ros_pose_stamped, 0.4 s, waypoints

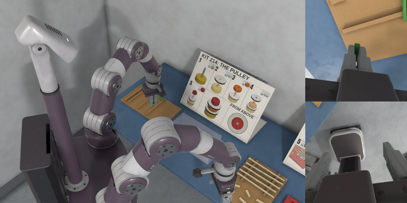R 428 -168 233, 0 0 -100, 0 -100 0, 94. L 337 468 95, -1 1 -100, 99 12 -1, 8. Base. Camera 60 -737 1319, 16 69 -70, 97 -23 0
right_pose: {position: {x: 0.4278, y: -0.1683, z: 0.2329}, orientation: {x: 1.000, y: 0.000, z: -0.001, w: 0.001}}
right_gripper: {position: 0.0940}
left_pose: {position: {x: 0.3374, y: 0.4677, z: 0.0947}, orientation: {x: -0.662, y: -0.750, z: 0.001, w: 0.008}}
left_gripper: {position: 0.0080}
base: {forward: 0.0000, left: 0.0000, turn_left: 0.000}

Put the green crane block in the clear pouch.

right_pose: {position: {x: 0.4276, y: -0.1685, z: 0.2330}, orientation: {x: 1.000, y: 0.000, z: -0.001, w: 0.001}}
left_pose: {position: {x: 0.3888, y: 0.3650, z: 0.1432}, orientation: {x: -0.819, y: -0.574, z: 0.004, w: 0.001}}
left_gripper: {position: 0.0004}
base: {forward: 0.0000, left: -0.0001, turn_left: 0.000}
